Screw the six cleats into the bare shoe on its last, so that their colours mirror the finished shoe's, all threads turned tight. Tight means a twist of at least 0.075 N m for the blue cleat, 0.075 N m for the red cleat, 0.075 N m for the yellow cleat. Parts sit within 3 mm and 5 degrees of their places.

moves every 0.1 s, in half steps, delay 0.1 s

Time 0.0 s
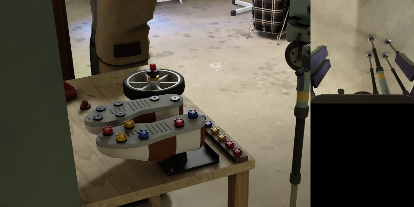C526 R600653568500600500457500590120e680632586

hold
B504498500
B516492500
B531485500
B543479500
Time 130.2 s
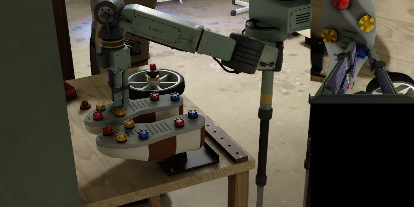C526 R465648577500600500445500584023e549617568

R500500500500558500500
R500500500500546500500
R500500500500534500500
R500500500500520500500
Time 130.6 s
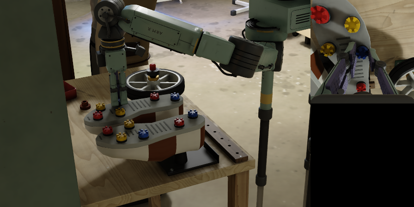C526 R465648577500600500480500598023e548619567

hold
hold
R502500500500500500510
R502500500500500500508
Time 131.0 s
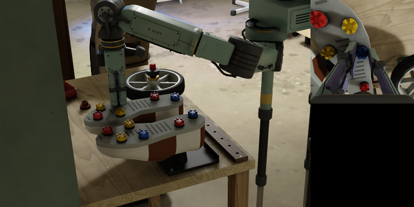C526 R465648577500600500486500599023e548620567

hold
hold
R498496500500500500519
R500478500
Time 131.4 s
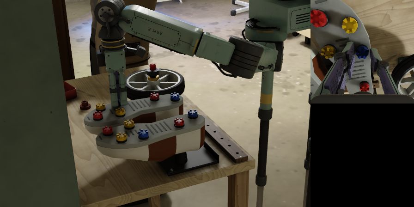C526 R465648577500600500486500599031e548620567

R504458502
R525442515500498500500
R549442529500496500500
R578456545500496500500
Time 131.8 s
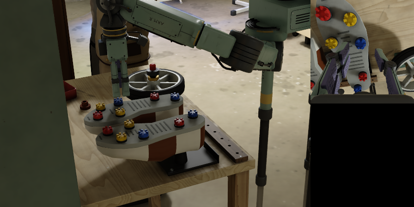C526 R468639579500600500485500599050e549616569

R597478555500496500500
R604490560500496500500e583490481
R604494560500496498500e580490486
R602494559502496498500e574494490
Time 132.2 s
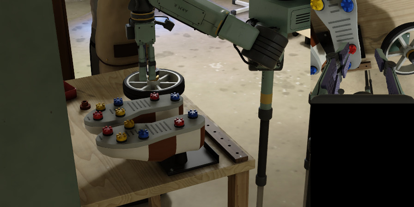C526 R488634591499600499482501598050e563613565

R595496554502496498500e565498493
R582498545502496498500
R568498540502496496500
R549498529502496496500
